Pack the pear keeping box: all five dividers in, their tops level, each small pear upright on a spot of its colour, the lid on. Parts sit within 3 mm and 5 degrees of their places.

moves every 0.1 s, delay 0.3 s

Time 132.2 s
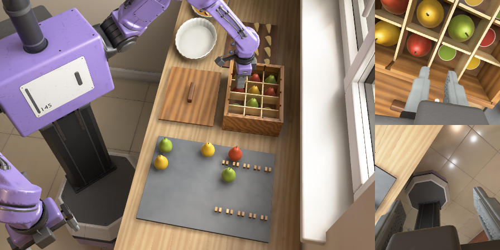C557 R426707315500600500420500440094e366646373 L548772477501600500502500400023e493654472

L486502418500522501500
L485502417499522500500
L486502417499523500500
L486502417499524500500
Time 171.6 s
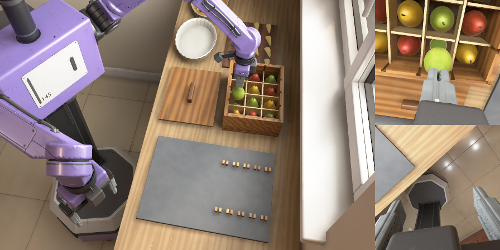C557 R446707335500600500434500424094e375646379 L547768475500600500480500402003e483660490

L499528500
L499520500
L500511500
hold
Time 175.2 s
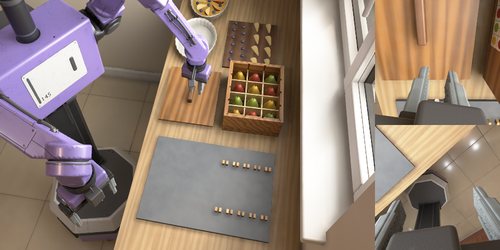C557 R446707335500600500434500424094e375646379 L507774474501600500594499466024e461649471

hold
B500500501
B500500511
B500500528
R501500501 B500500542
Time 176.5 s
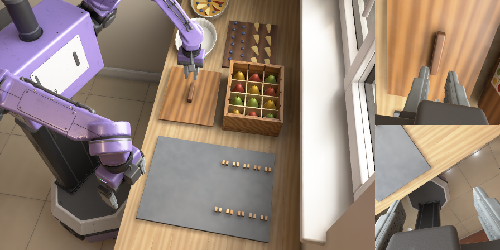C557 R463707345500600500445500416094e387646379 L503774491500600500599500483024e459648482

hold
hold
hold
hold
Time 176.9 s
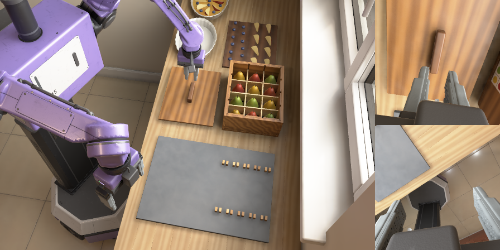C557 R463707345500600500445500417094e386646379 L503775491500600500598500483024e459648481

hold
hold
L500516501500500500511
L500532500
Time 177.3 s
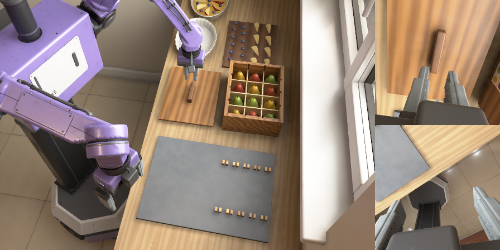C557 R462707345500600500445500417094e386646379 L503774490500600500598500483024e459648481

L499551500
L500560501
L500556501
L500543501
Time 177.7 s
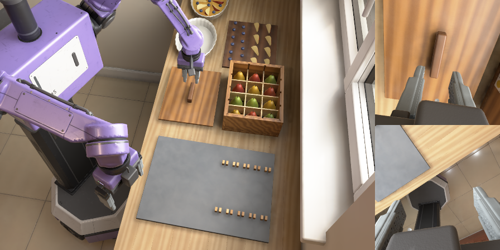C557 R462707345500600500445500417094e386646379 L503780490500600500598500483035e462650482

L499525501
hold
L499503500
hold
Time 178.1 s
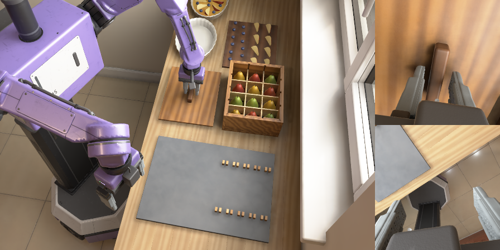C557 R463707345500600500445500417094e386646379 L503799491500600500598500483035e478663485

hold
hold
L500500500500499500465
hold
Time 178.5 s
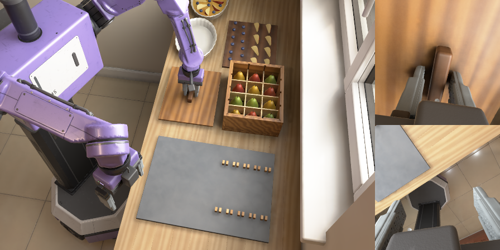C557 R462707345500600500445500417094e386646379 L503800491500600500598500483035e479664486

hold
L500499500500500500500
L500496500
L500489500
L500478500
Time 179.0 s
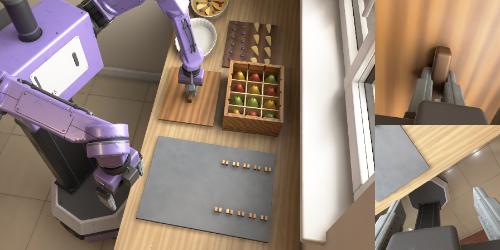C557 R463707345500600500445500417094e386646379 L503800491500600500599500483018e479664486

L500464500
L499448499
L499435500
L505433499
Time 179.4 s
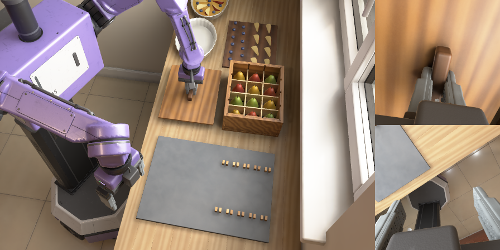C557 R463707345500600500445500417094e386646379 L503796491500600500599500483018e477662485

L517440497
L535456494
L556473490
L572488488
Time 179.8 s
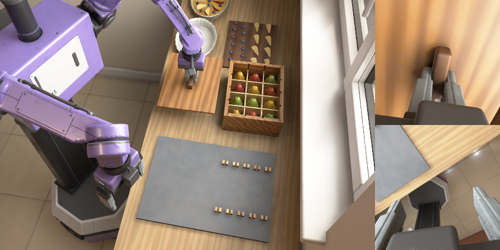C557 R462707345500600500445500417094e386646379 L504773490500600500599500483018e459649481

L581496487500499500500
L583501486
L583503486
L579506486
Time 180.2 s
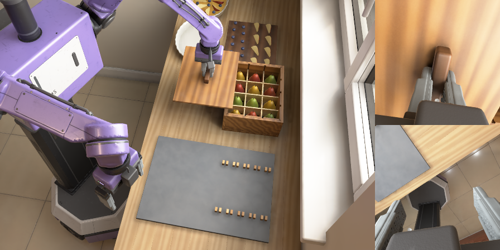C557 R463707345500600500445500417094e386646379 L525767487499600500599501483018e465654479

L572509488
L560512490
L545512493
L529509495
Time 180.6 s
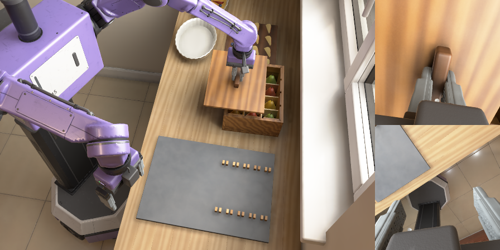C557 R463707345500600500445500417094e386646379 L552769482499600500599501484018e481670480

hold
hold
hold
hold
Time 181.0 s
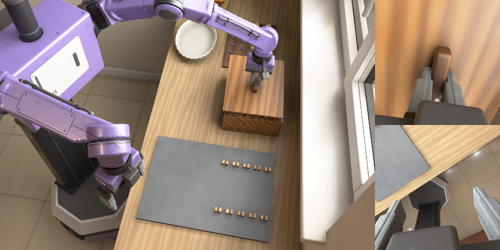C557 R463707345500600500445500417094e386646379 L564772481499600500599501484018e488681483

hold
L500500500501499501500
L499502501502499502500
L499503500
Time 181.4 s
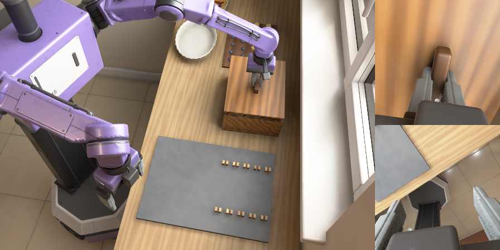C557 R463707345500600500445500417094e386646379 L564772480500600500599500484018e488681483

L499504500
L500504500
L500503500
L501502498
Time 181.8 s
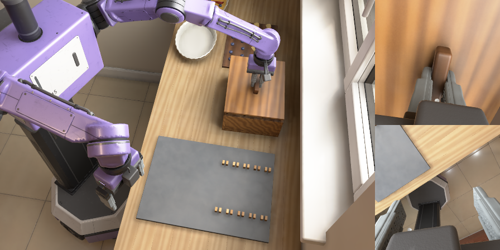C557 R463707345500600500445500417094e386646379 L564774481498600502599502485018e489683483

L501501496
L501500497
L501500498500500499500
L500502500499499498500
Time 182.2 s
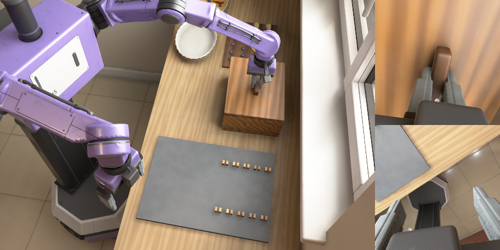C557 R463707345500600500445500417094e386646379 L564775480498600502599502485018e489684483

L500503500498499498500
L499504501
L499505502499500499500
hold
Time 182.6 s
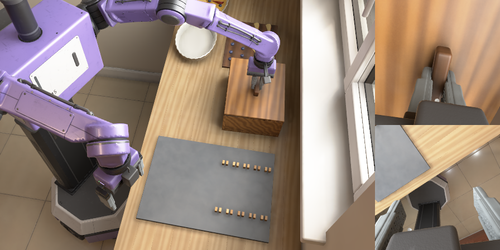C557 R462707345500600500445500417094e386646379 L564776480499600501599501485018e489685482

hold
hold
hold
L499502501500500500522
hold
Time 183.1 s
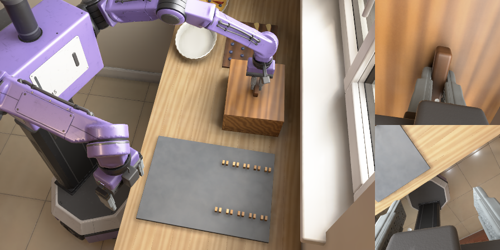C557 R462707345500600500445500417094e386646379 L564777480500600500599500485018e489684483

hold
hold
L500498500
L500488500
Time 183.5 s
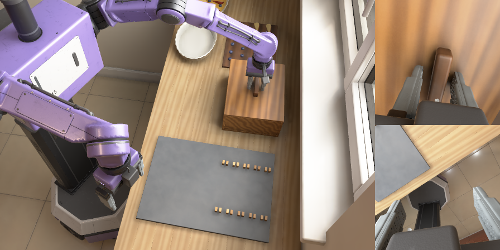C557 R463707345500600500445500417094e386646379 L564778480500600500599500485040e489684483

L499475500
L494461501
L484453503
L466455506e469450494
L449462509e459445491
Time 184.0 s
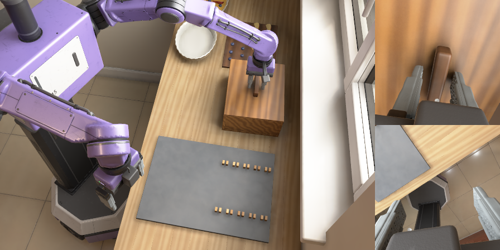C557 R463707345500600500445500417094e386646379 L564774480500600500599500485040e489682483

L439470511
L438476512
L447482511
L460488508
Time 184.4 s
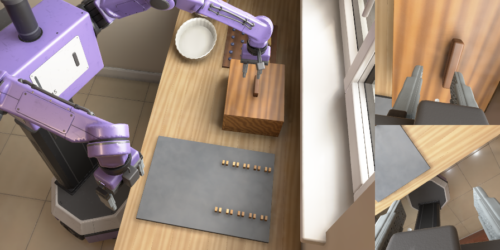C557 R463707345500600500445500417094e386646379 L553759482501600500599499485040e476663481

L477493505
L489497502
hold
hold
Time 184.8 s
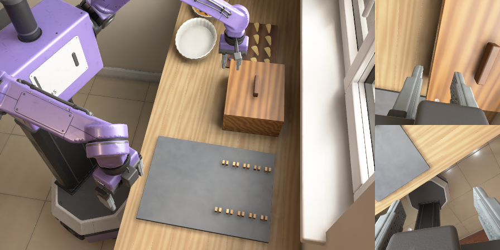C557 R462707345500600500445500417094e386646379 L537753485501600500599499485040e466654480

L500500500500500500500
hold
hold
hold
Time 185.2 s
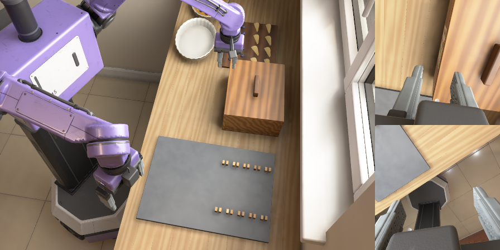C557 R463707345500600500445500417094e386646379 L535752486500600500599500485040e464652480

hold
hold
hold
L499500500
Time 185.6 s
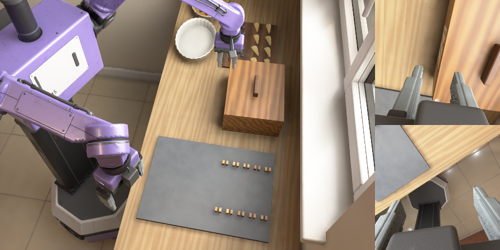C557 R462707345500600500445500417094e386646379 L535752486500600500599500485040e464652480

hold
hold
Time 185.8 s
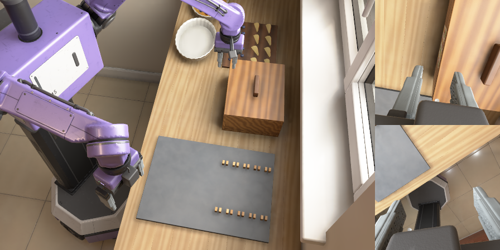C557 R463707345500600500445500417094e386646379 L535752486500600500599500485040e464652480

L500500500
done
